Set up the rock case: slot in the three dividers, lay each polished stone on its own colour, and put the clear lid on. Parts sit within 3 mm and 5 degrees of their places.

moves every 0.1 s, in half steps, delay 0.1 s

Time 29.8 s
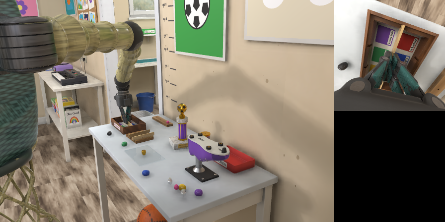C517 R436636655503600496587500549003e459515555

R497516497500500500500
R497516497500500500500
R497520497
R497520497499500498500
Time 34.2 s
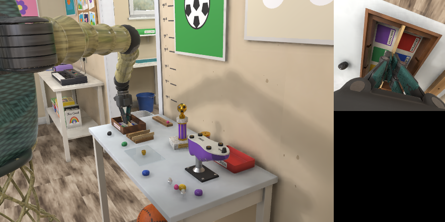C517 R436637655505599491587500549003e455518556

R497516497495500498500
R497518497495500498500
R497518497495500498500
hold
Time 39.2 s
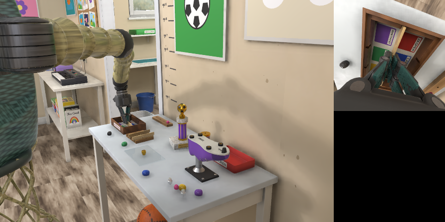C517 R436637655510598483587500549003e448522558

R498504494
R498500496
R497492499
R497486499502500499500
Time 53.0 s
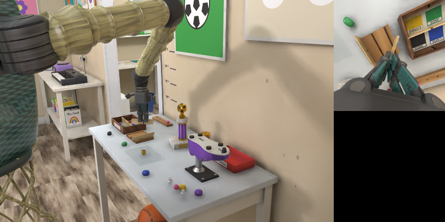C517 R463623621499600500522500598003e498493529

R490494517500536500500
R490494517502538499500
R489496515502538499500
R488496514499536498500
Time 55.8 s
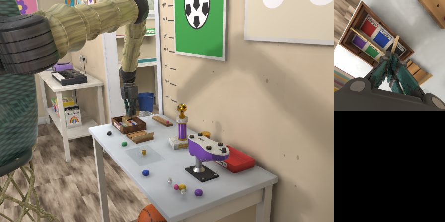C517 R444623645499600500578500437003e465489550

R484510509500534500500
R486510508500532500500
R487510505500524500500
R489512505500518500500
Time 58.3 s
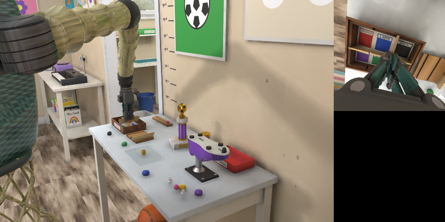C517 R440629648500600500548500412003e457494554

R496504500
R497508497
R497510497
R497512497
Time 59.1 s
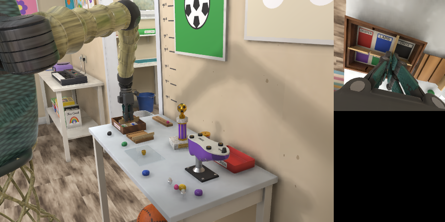C517 R440631648500600500548500412003e457495555

hold
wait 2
R497504499
R497508499
R498510496
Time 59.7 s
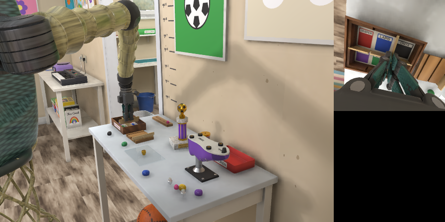C517 R440631648500600500548500412003e457495555

R498512496
R498512496
R497512497
R497514499
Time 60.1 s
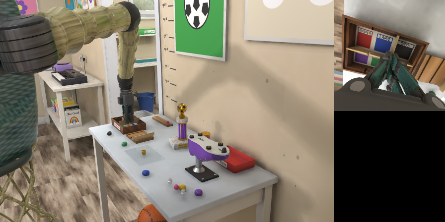C517 R440632648500600500548500412003e457496555

R497514499
R499500498
hold
hold
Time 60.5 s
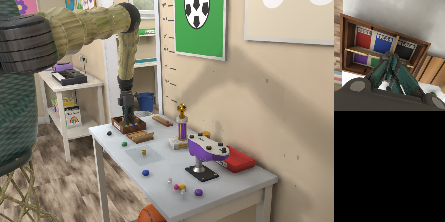C517 R440633648500600500548500412003e457497555

R497500497
hold
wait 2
R497500497500502500500
R498498496
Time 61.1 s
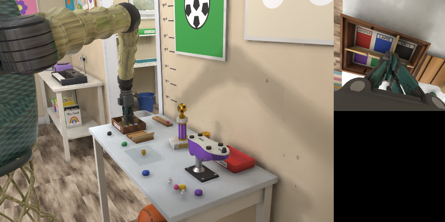C517 R440633648500600500548500412003e457497555

hold
hold
hold
R497500497500502500500
R497504497
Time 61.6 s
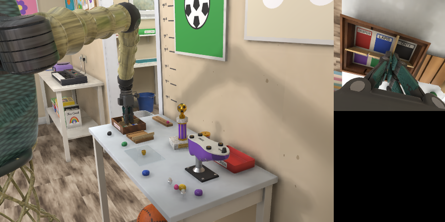C517 R440633648500600500547500412003e457497555

R497508497500504500500
hold
hold
R498508494499498498500
R498508494499494498500
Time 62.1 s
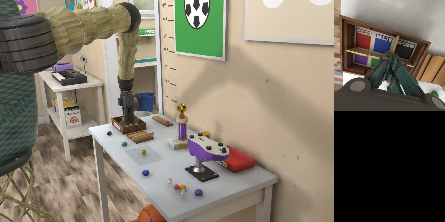C517 R440633648499600500546500411003e457497555

R498508494499492498500
R498510494
R497510497500500500500
R497508497500504500500
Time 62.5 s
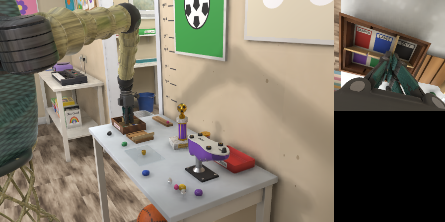C517 R440634648500600500548500413003e457498555

R497512497
R497516497
R497516497
R497516497
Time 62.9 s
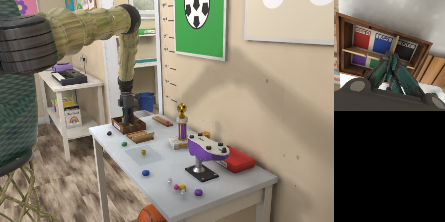C517 R440636648500600500547500412003e457499555

R497516497
R497514497
R499500498
R497500497
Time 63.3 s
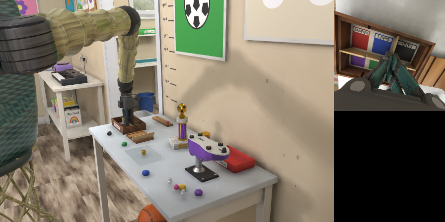C517 R440637648500600500547500412003e457500555

hold
hold
hold
hold
R497502499500500500524
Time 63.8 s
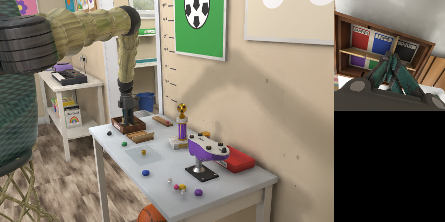C517 R440637648500600500547500412003e457500555

hold
hold
R499498498
hold
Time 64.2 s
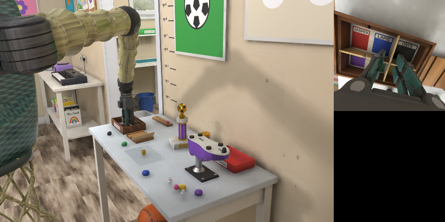C517 R440637648500600500547500412030e457500555

hold
hold
R497490499
R498478496
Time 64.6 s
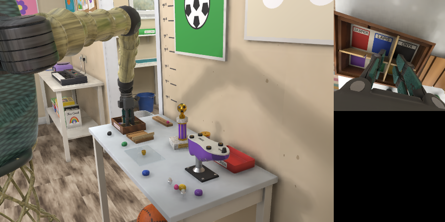C517 R440637648500600500547500412030e457500555

R503458488
R510442472500498500500
R523442447
R538456421500496500500
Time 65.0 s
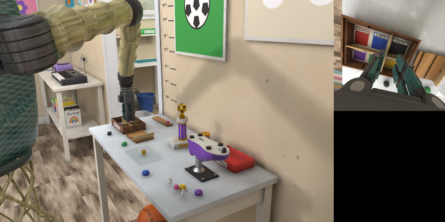C517 R442627643500600500548500412030e460491553

R545470407e550446464
R547480402498496501500
R545490401497496499500
R545500402497496499500
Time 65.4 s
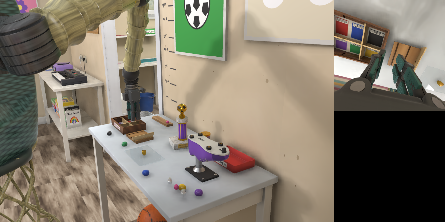C517 R452621623500600500550500413030e470474544

R540510416
R534518431500498500500
R521526452
R510528472497498499500
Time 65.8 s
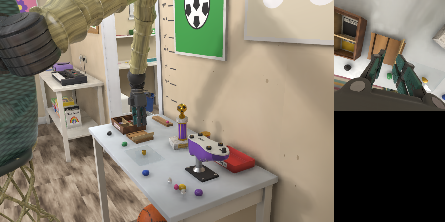C517 R460623606500600501552501414030e477467536

R502520488
hold
hold
hold
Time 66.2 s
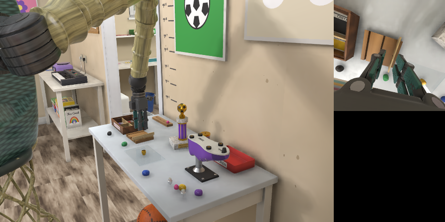C517 R461626604500600499552499415030e479468536

hold
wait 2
R501510493
R503522488e504530509
R504534485
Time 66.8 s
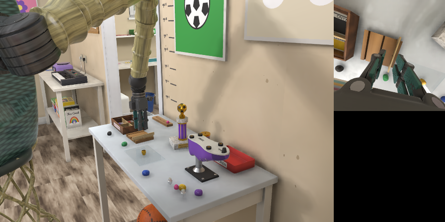C517 R461627603500600499552499415030e479469536

R505540487
R501536491502500499500
R498528496
R497516497
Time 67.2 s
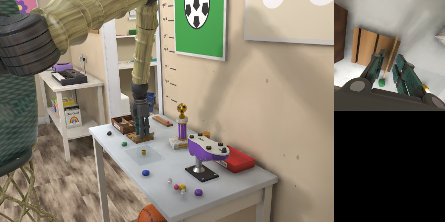C517 R463635601500600500552500415030e478473538

hold
hold
hold
R497500499500500500470
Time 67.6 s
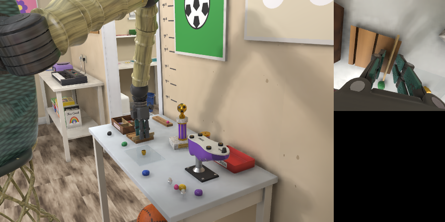C517 R463637601500600500552500415030e478475539

hold
hold
hold
hold
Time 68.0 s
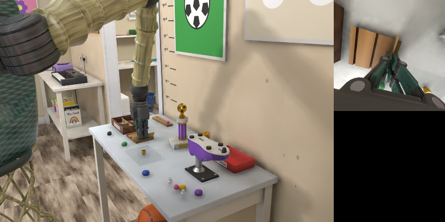C517 R463637601500600500552500415003e478475539

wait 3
R497488499
R498474501
R491452510
R482440525
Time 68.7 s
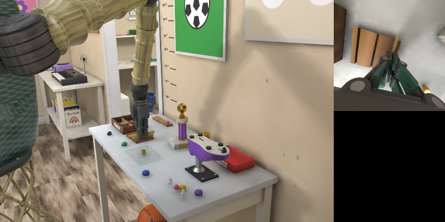C517 R463634601500600500552500415003e478473538

R469444555500502500500
R456460582e476526525
R449474594500502500500
R448482596500504500500
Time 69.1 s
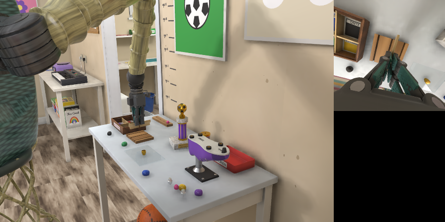C517 R457623612500600500552500414003e475469539

R448488596
R449494594502502499500
R447500594502502499500
R447506594502504499500
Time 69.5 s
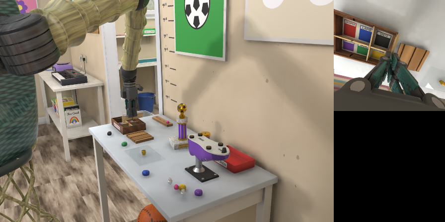C517 R446620634500600499550499413003e466478547

R451514588
R458520579
R466526558
R477528538504502498500e474594520
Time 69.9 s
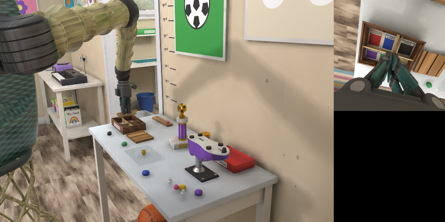C517 R436622654500600498548499412003e454494555

R487524521e486572508
R498518505
R500508500
hold
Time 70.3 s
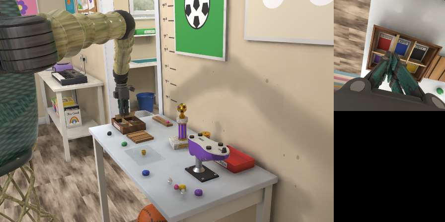C517 R433627660500600500547500412003e451504558

hold
hold
hold
R497504497
R497508499
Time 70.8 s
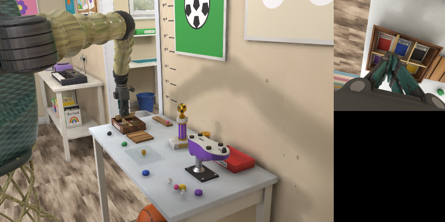C517 R433627660500600500547500412003e451504558

R499510498
R499506498
hold
R497500499
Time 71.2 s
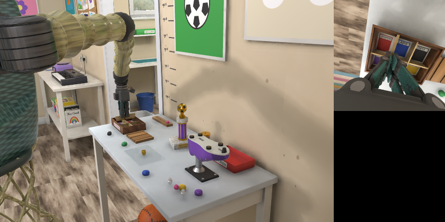C517 R433629660500600500547500412003e451506558

hold
hold
hold
R498500496
R498502496
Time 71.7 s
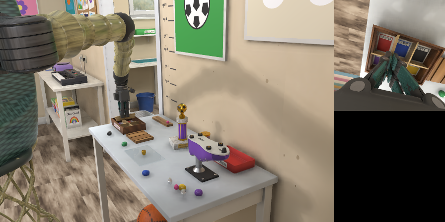C517 R433629660500600500547500412003e450506558

R497506497
R497510499
R497510499
R498512496
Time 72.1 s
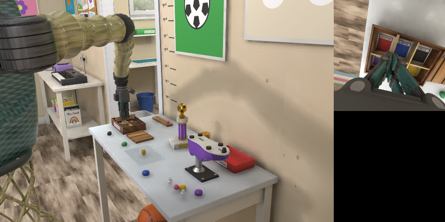C517 R433631660500600500547500412003e450507558

R498512496
R499514498
R497514499
R497514497
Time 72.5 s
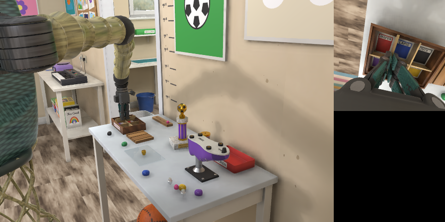C517 R433633660500600500547500412003e450509558

R498500496
hold
hold
hold
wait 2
